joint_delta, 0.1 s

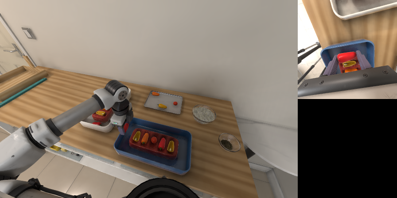R joints -102 95 84 129 82 92 62, 535 220 70, 0 0 -100, 100 1 0, 54. Torso joints 673. Base. Head 16 43. Camera 250 22 560, 70 20 -68, 27 -96 0

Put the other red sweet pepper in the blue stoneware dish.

R499487528506527486499499 B500500500 E500500
